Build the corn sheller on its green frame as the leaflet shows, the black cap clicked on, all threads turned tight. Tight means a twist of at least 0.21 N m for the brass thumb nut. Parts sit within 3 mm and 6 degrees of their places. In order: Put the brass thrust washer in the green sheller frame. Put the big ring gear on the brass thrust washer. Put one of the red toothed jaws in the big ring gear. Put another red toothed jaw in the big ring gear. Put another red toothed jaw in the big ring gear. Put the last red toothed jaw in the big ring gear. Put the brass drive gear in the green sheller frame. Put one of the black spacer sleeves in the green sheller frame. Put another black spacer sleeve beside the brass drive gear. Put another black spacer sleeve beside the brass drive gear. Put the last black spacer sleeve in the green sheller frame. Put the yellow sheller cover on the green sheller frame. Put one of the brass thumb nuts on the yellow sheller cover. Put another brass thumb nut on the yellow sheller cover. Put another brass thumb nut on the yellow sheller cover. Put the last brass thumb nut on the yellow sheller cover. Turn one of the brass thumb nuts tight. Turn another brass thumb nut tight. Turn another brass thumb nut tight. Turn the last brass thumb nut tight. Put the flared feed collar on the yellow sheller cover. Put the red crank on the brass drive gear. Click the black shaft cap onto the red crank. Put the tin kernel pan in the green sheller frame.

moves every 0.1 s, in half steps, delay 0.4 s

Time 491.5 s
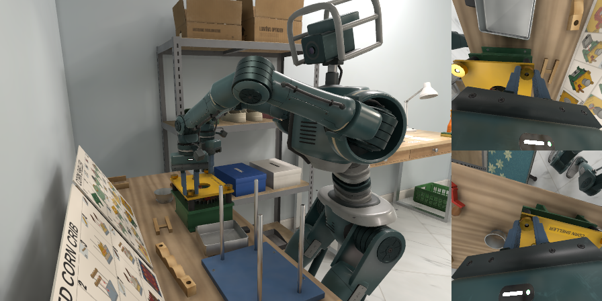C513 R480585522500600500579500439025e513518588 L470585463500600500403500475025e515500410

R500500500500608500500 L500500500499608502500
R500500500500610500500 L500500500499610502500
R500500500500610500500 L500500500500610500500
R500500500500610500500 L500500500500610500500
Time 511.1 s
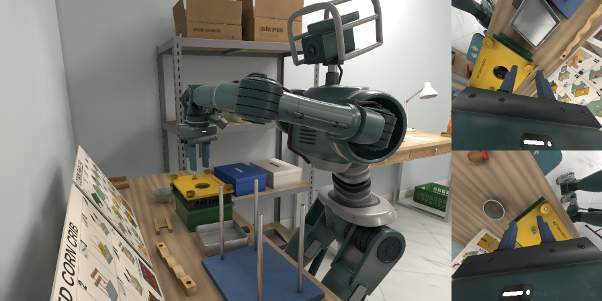C513 R468570523501600500600499496041e511509584 L478564460500600500431500428038e515509394

R441578505500488500500
R454578503502488501500
R464568502501492503500
R477548503501494503500
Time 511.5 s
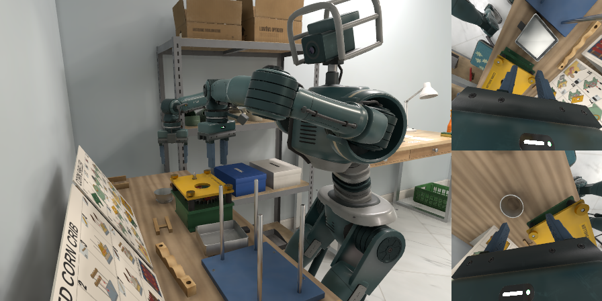C513 R446578524501600500600499506081e503512574 L493560455499600500431500428038e520506385

R487526502
R495512501
hold
hold
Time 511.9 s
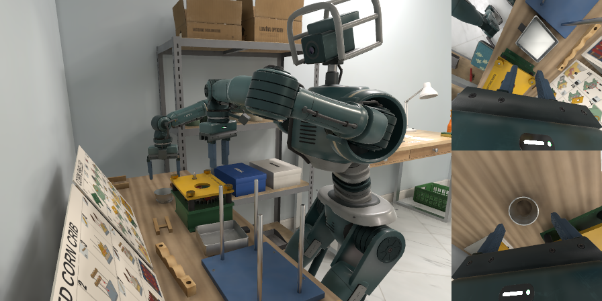C513 R437593524501600500599499513096e497520567 L494560455500600500431500428038e521506385

hold
hold
R498522499
R497546498
R497556498498498499500
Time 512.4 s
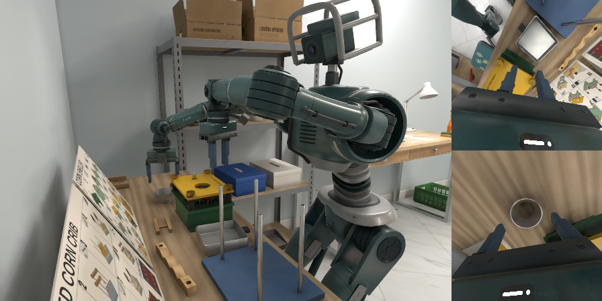C513 R436596525500600501599500514096e496522566 L494560455500600500431500428038e521506385

R498550499
R500542500500500500500
R500532500
R500518500
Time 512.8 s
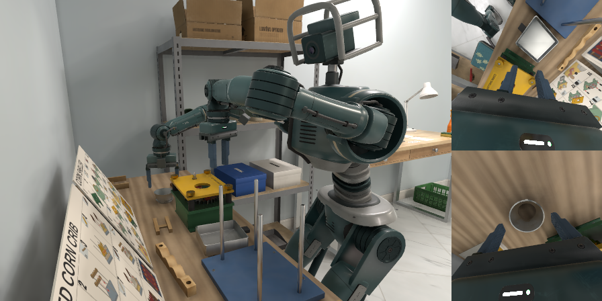C513 R436602524500600501599499514096e496525565 L494560455500600500431500428038e521506385

hold
hold
R500500500500500500460
R500500500500500500460
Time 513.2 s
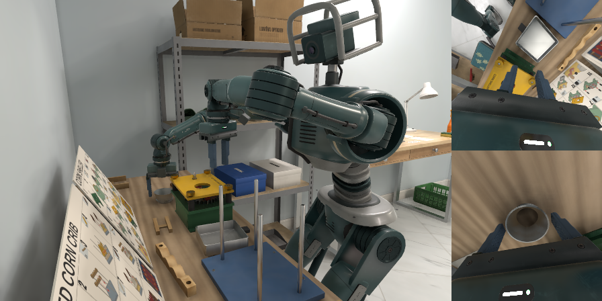C513 R436610524501600500599499515096e495530563 L494560455500600500431500428038e521506385

R500500500500500500460
R500500500500500500460
R500500500500500500490
R500500500500500500490
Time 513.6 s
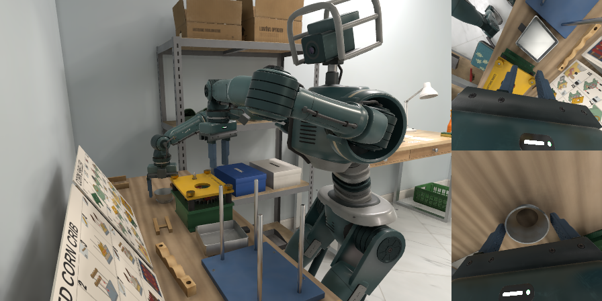C513 R436611524501600500599499515088e495530563 L494560455500600500431500428038e521506385

R500500500500500500490
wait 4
R500470500
R500438500
R500414500500496500500
R500402500500492500500
R502398497500490500500
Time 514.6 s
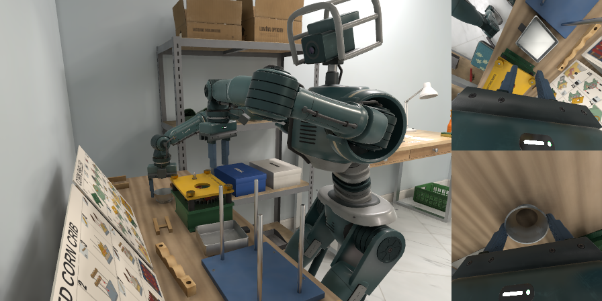C513 R436611524501600500599499515078e495530563 L494560455500600500431500428038e521506385

R507398492500490500500e509452505
R523408481500490500500e512452507
R541422466500488500500e512456507
R557448450501488498500
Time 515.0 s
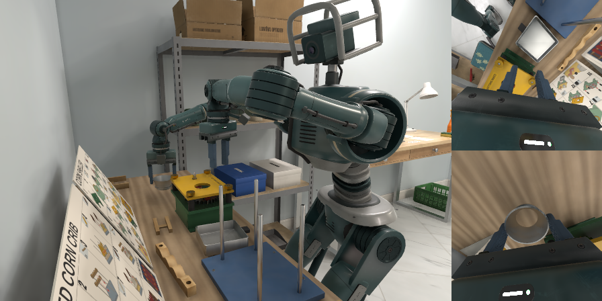C513 R436594524500600500598500518078e496522565 L494560455500600500431500428038e521506385

R569474439499490497500
R575490433498490499500
R577498434500490500500
R577500434500490500500
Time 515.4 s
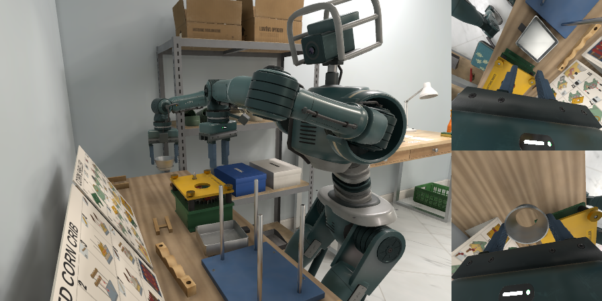C513 R440574520500600500597500526078e499512567 L494560455500600500431500428038e521507385

R578500432498492499500
R576500431498492499500
R574502435500490500500
R558520449500492500500
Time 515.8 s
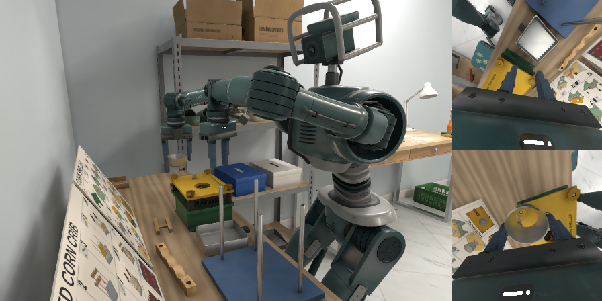C513 R456570506500600501594500533078e500508567 L494560455500600500431500428038e521506385

R538538467e490506478
R518538485499498497500e492508486 L500500500
R505526496
R500512500
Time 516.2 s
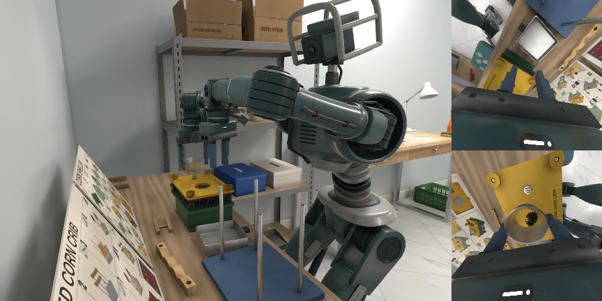C513 R473570491500600500592500540078e498506562 L494560455500600500431500428038e521506385

R500504500
hold
hold
hold
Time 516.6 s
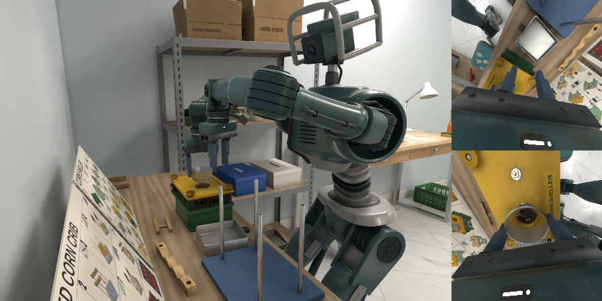C513 R478577487501600500591499542078e496508558 L494560455500600500431500428038e521506385

R498504499
R498508499
R498514499
R500518500
R500518500
R500514500
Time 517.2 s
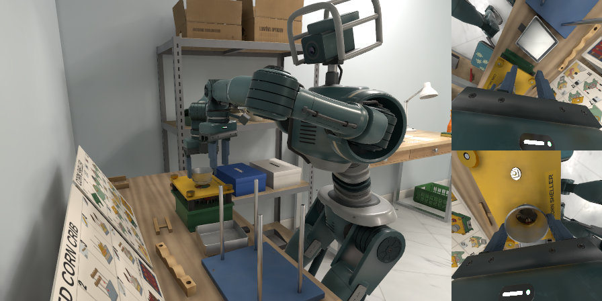C513 R478578487501600500591499542078e496508558 L494560455500600500431500428038e521506385

hold
R500502500
hold
hold
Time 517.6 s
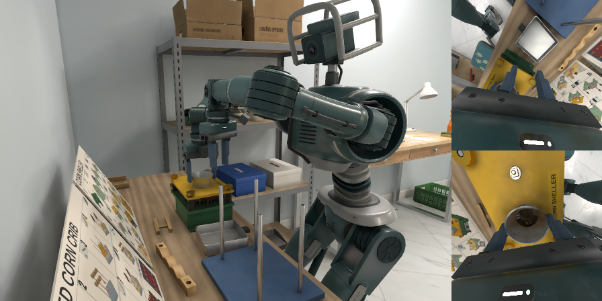C513 R478582487501600500591499542078e495510558 L494560455500600500431500428038e521506385

hold
R500500500
R500504500502500501516
hold
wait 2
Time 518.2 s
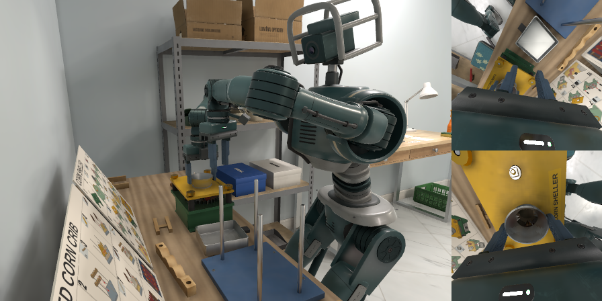C513 R478583487501600500591499542078e495511558 L494560455500600500431500428038e521506385

R500496500
R500474500
R500452500
R500442500
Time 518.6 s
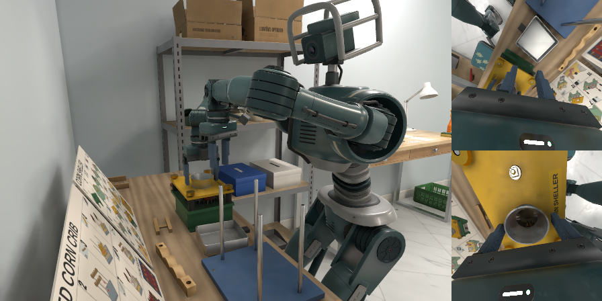C513 R478584487500600501591500542094e495511557 L494560455500600500431500428038e521506385

R500448500
R500468500
hold
hold
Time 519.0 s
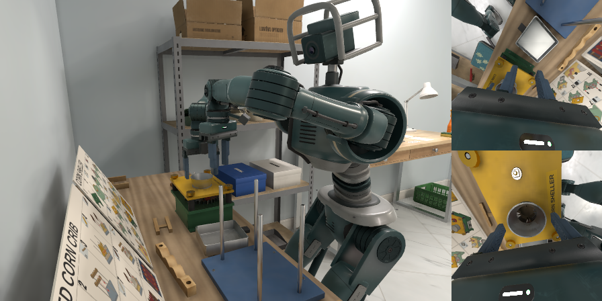C513 R478578487500600501591500542094e496508558 L494560455500600500431500428038e521506385

hold
B500500498
B500499492
B499498482
B499496472
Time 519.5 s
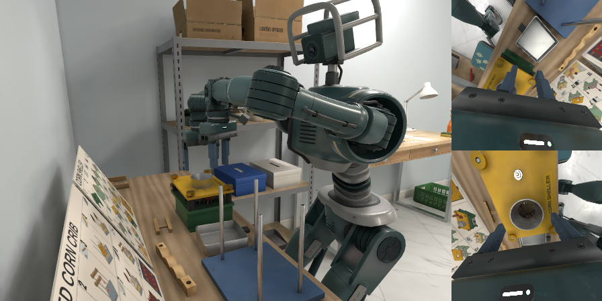C513 R478571487500600501591499542094e497505558 L494560455500600500431500428038e521506385

B499495464
B498494455
B498493448
B498492441
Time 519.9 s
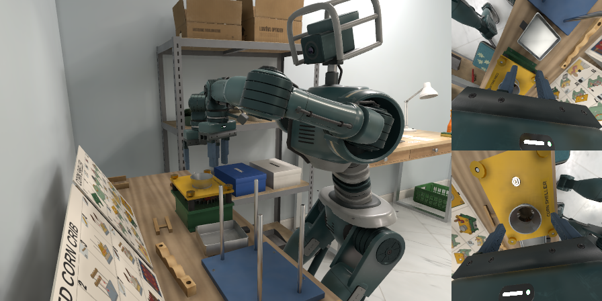C513 R478571491500600501592499538094e499505561 L493560459500600500428500430038e518506387

B497492435
B497491429
B497490426
B496490422
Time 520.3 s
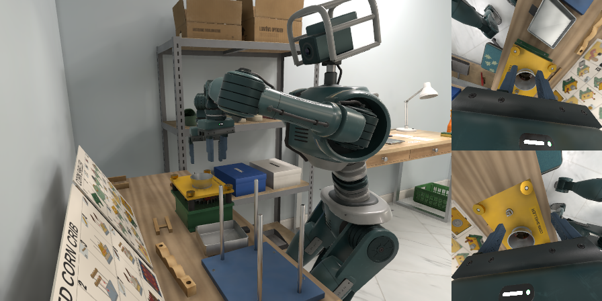C513 R482571510500600501597500525094e511505575 L491560476500600500419500441038e507506400

B496490421
B497490420
B497490421
B496490422
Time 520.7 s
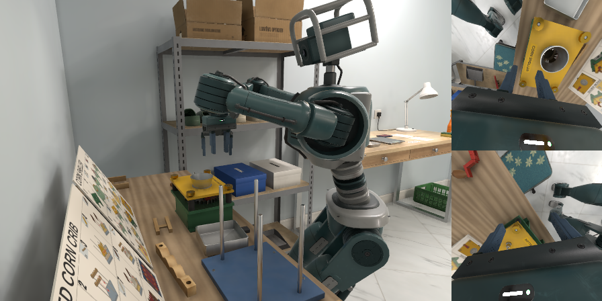C513 R492571537500600501600499503094e534505593 L494560501500600500408500461038e493506423

B496490425
B497491429
B498491434
B498492438
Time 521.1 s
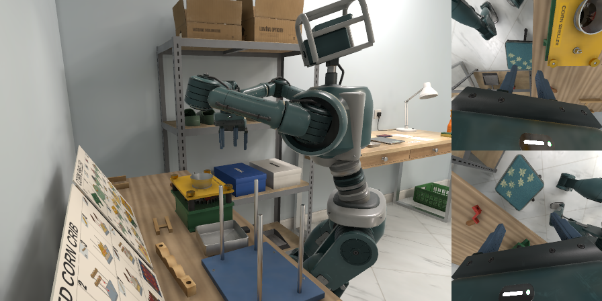C513 R510571563501600500598499478094e564505608 L503560528500600500401500484038e483506452

B498493445
B498494453
B498495461
B499496469
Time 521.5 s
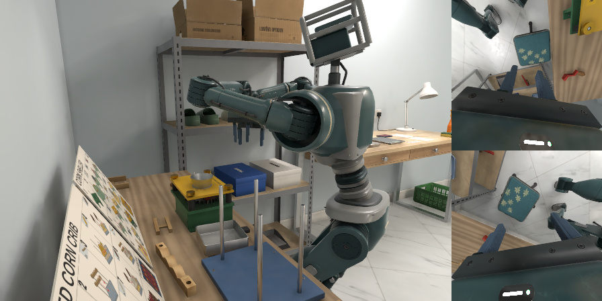C513 R530571583501600500591500458094e594505614 L516560550500600500400500506038e481506480

B499497479
B499498488
hold
hold
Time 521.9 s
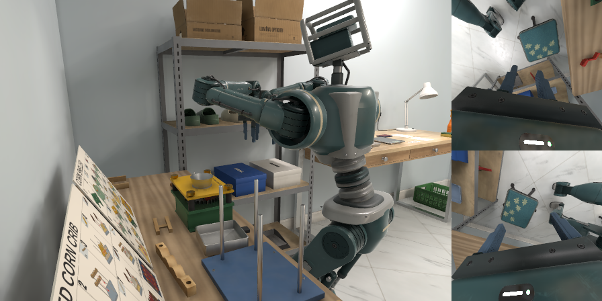C513 R546571592501600500584500446094e615505615 L527560562500600500402500519038e483506500

hold
hold
hold
L475512499500486500500
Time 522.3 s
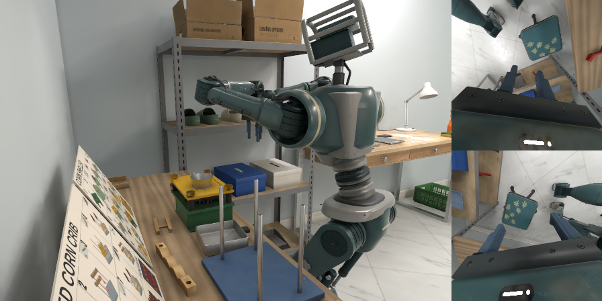C513 R550571594501600500582500443094e621505614 L530560564500600500403500522038e484506505

L449524500500472500500
L436530502500466500500
L434532501500464500500
L433530500500464500500
L433530500500464500500
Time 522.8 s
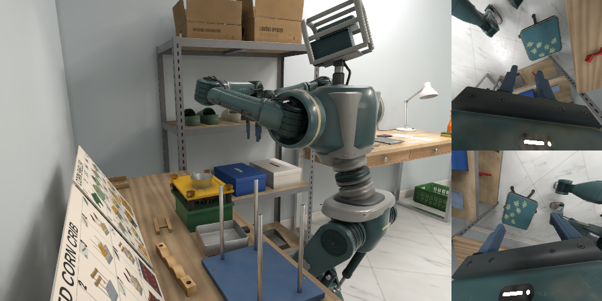C513 R549571594501600500582500443094e620505614 L528561564500600500402500518038e483507504

L432532501500464500500
L432532501502464501500
L433532500502464501500
L434530501500464500500
